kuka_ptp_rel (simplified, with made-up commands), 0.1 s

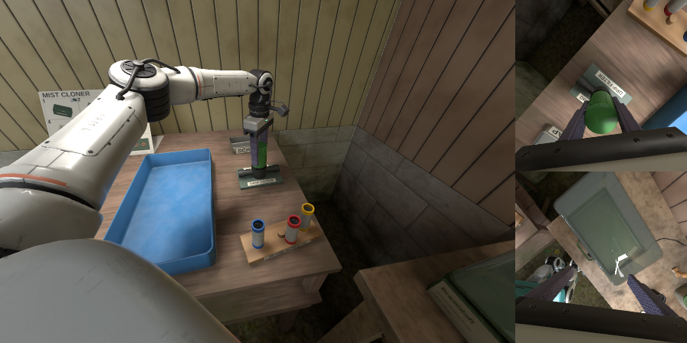R joints 2 127 23 100 -47 104 -157, 332 -385 1183, 0 0 -100, 0 -100 0, 128. L joints 109 37 -120 56 -67 84 111, 592 360 954, 0 0 -100, -99 -13 0, 54. Torso joints 338. Base. Head 35 38. Camera 140 49 1320, 64 45 -62, 57 -82 0

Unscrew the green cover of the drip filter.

L: PTP_REL {A1 0.32, A2 -0.18, A3 -0.80, A4 -0.06, A5 0.65, A6 -0.28, A7 11.83}
L: GRIP(44.0)
